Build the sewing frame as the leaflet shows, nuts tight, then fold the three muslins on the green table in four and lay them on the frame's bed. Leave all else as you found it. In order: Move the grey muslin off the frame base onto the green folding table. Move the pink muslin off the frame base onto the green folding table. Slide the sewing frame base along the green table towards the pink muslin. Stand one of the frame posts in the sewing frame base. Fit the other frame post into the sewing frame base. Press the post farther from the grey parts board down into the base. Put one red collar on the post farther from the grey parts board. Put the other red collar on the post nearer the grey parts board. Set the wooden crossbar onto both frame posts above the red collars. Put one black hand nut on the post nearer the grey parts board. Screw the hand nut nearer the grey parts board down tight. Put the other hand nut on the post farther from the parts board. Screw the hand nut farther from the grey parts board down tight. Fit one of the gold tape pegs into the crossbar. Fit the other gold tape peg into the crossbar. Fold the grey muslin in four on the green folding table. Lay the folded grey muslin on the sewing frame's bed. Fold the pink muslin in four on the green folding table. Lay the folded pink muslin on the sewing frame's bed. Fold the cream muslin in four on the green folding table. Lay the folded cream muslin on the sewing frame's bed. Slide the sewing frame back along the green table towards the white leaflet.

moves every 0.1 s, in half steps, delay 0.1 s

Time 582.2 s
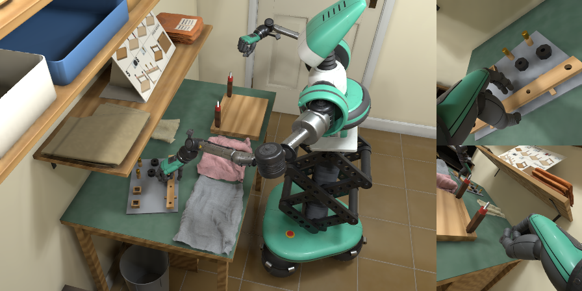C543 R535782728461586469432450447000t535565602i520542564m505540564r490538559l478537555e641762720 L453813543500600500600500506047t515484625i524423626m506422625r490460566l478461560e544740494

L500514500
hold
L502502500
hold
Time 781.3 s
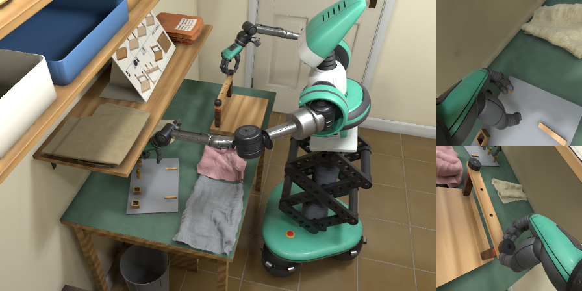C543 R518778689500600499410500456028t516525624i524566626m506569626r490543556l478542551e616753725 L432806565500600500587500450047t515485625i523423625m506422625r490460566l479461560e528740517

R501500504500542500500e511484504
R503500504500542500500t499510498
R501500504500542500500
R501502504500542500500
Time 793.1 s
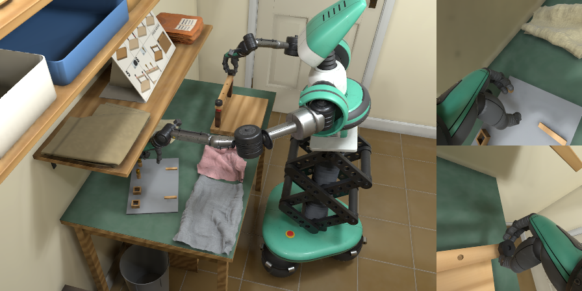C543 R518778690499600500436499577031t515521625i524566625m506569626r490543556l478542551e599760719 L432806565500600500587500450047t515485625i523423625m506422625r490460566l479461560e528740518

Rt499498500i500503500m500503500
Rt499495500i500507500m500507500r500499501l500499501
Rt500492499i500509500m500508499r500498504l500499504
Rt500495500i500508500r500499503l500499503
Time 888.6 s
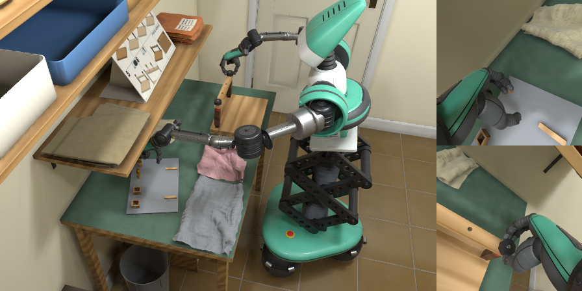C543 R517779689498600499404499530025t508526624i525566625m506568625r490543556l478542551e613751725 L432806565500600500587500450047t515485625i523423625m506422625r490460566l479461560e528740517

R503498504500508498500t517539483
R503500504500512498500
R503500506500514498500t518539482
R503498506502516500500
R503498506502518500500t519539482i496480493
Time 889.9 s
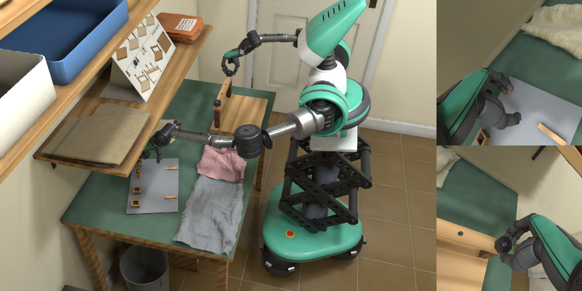C543 R518779691499600500412499547022t516528624i522569626m505560623r490543556l478542551e610753724 L432805566500600500586500450047t515484625i523423625m506422625r490460566l479461560e528740518

R499500492500500500500
R499500492500492500500
R499502492500486500500t510536483m500494497
R499502492500482500500
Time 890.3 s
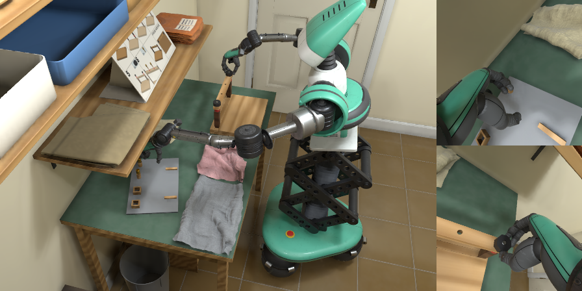C543 R518779691499600500411499545020t518529623i521570626m505559622r490543556l478542551e610752724 L432806566500600500587500450047t515484625i523423625m506422625r490460566l479461560e528740518

R499502492498480500500t508535484
R499502492498480500500 L500500498
R499502492500482498500t505534484i501471489m501495498
R498502490500488500500
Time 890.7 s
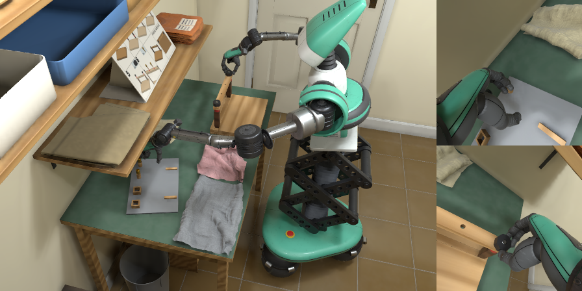C543 R518779691499600500406499533020t520529623i519571626m505558622r490543556l478542551e613751725 L432805566500600500587500450047t515484625i523423625m506422625r490460566l479461560e528740518

hold
Rt500534484i497469488m500499500
Rt499532486i495470489m500495497
Rt499525491i495477493m500496498
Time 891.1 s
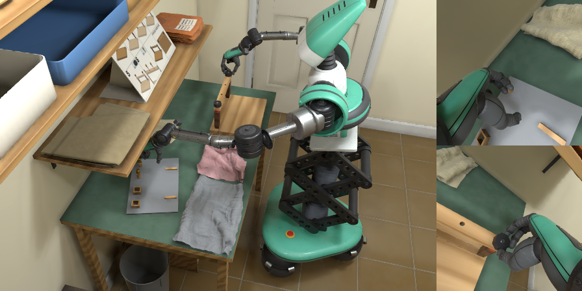C543 R518779691498600500404498529017t523530623i526571626m506554621r490543556l478542551e614751725 L432806566500600500587500450047t515484625i523423625m506422625r490460566l479461560e528740517

Rt501509498i498492499m500499500
Rt503499500i502501500m500503501
Rt503498500i502501500m500504501
Rt502498500i501502500m500504501
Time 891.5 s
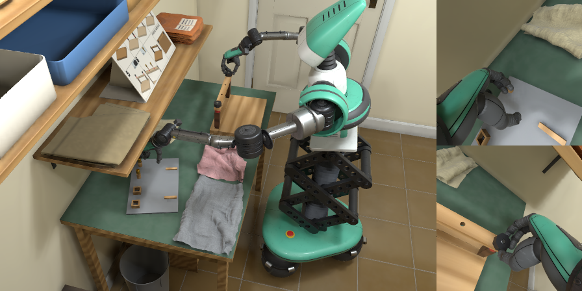C543 R518779691498600500404498529018t521529624i524572626m506552620r490543556l478542551e614751725 L432805566500600500587500450047t515484625i523423625m506422625r490460566l479461560e528740517

Rt502498500i501501500m500504501
Rt500494500i501504499m500511502r500499501l500499501
Rt496489500i500509499m501522504r500500503l500500503
Rt494487501i499511499m501528505r500499505l500499504
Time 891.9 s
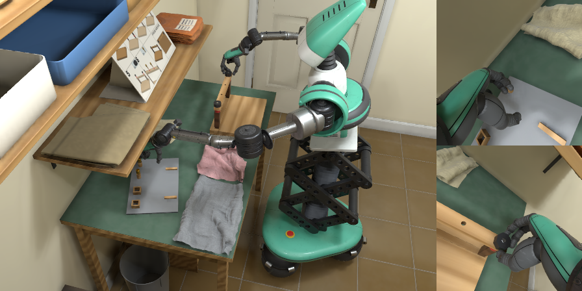C543 R518779690499600500404499529025t523526624i525576626m505557620r490543556l478542551e614751725 L432805566500600500587500450047t515484625i523423625m506422625r490460566l479461560e528740517

R500500498t494491501i499506500m501527503r500497505l501497504
Ri499499500m500511501r500498505l501498505
Rt498498500i500495500m500499500r500499504
Rm500493500r500501503
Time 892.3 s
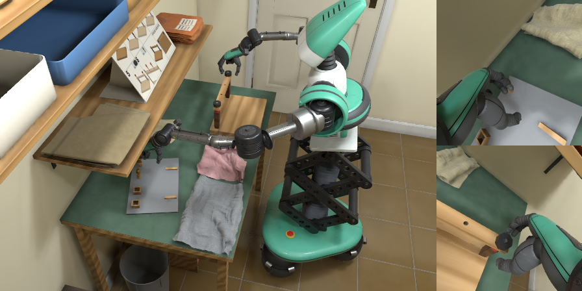C543 R518779690499600500404499528057t516514624i524585625m506587625r490540562l478539556e614751725 L432806565500600500587500450047t515484625i523423625m506422625r490460566l479461560e528740517

Rt499500500r500500502l500500502
Rt499500500
Rr500499501
hold
R500496500 Lt500497500i500502500m500503500
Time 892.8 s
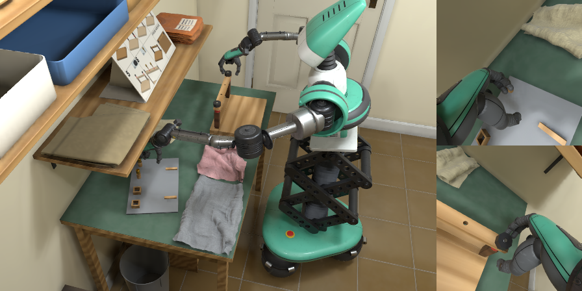C543 R518779690499600500404499528052t515513624i524581625m506581625r490540566l478539560e614751725 L432806565500600500587500450047t515484625i523423625m506422625r490460566l479461560e528740517

R498484500500498498500 L498498500500500502500t500495500m500502500
R496470501500496500500 Lt500498500m500502500
R498466502500492502500 L496498501502500502500t500496500i500502500m500502500
R503470506501486506500 L494496501503500504500t500501500i500501500m500501500
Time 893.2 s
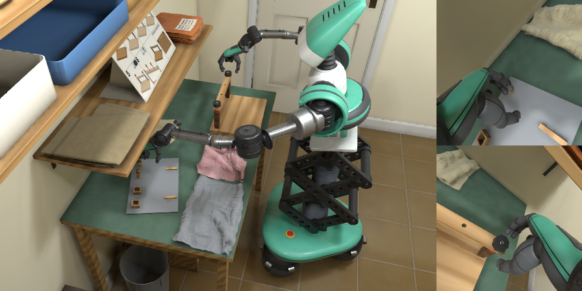C543 R517775690499600500404499526052t515513624i524581625m506581625r490540566l478539560e613750725 L432805566499600501587501450042t515481625i523425625m506424625r490460566l479461560e528740517

R509478517502480510500 L492494501503500506500
R515486528500476514500 L490494500503500506500t500501500
R520492539500474514500 L490494500503500506500
R523494545500474514500 L490496502
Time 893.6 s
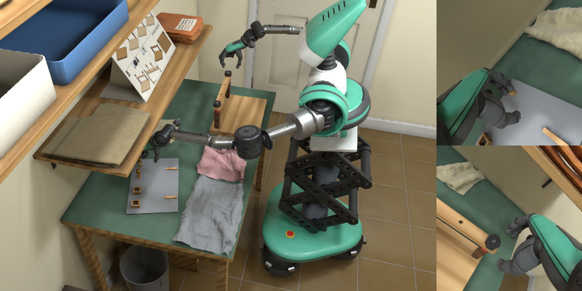C543 R519771694492600500401492512052t515513624i524581625m506581625r490540566l478539560e620745727 L430805566496600503586505450041t515482625i523425625m506425625r490460566l479461560e528741517

R524496547501474516500 L490496504503500504500
R523498545501474516500 L488496504503500506500
R523500543498474514500 L488498502503500506500
R520502539494474515500 L488498502503500506500
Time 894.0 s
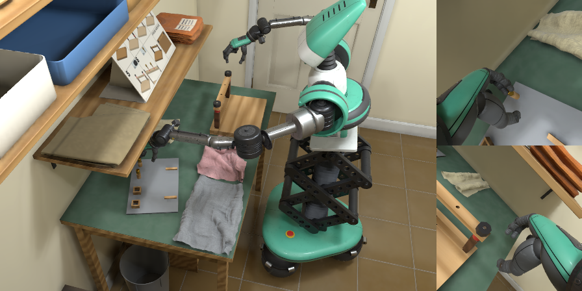C543 R523771703482598498402481492052t515513624i524581625m506581625r490540566l478539560e637730726 L427804566493600505586509450041t515481625i523425625m506425625r490460566l479461560e527741518

R519506542494476515500 L488500502
R519508542494476515500 L488498502503500504500
R519510542494474515500 L488498504503500504500
R519514542494474515500 L486498502501500504500
